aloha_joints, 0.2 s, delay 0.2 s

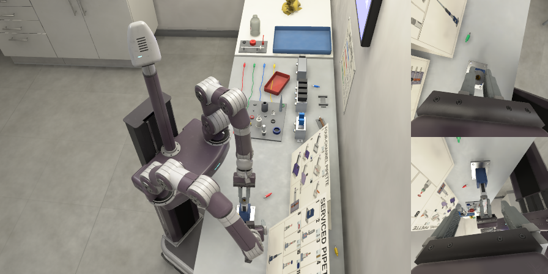R joints 0 44 21 78 -143 -77 29, 417 -56 252, -48 58 -66, -77 -64 -1, 94. L joints -12 -9 70 114 128 26 9, 304 58 179, 27 -42 -87, -83 -56 1, 22. Torso joints 795. Base. Camera 866 -647 1707, -47 44 -76, 76 64 -10
[-0.205, -0.164, 1.230, 1.993, 2.231, 0.462, 0.152, 0.23, -0.008, 0.761, 0.358, 1.353, -2.499, -1.343, 0.503, 1.00, 0.795, 0.000, 0.000, 0.000]

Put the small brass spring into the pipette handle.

[-0.016, -0.177, 1.216, 2.035, 2.167, 0.475, 0.136, 0.28, -0.009, 0.761, 0.358, 1.354, -2.499, -1.343, 0.504, 1.00, 0.795, 0.000, 0.000, 0.000]
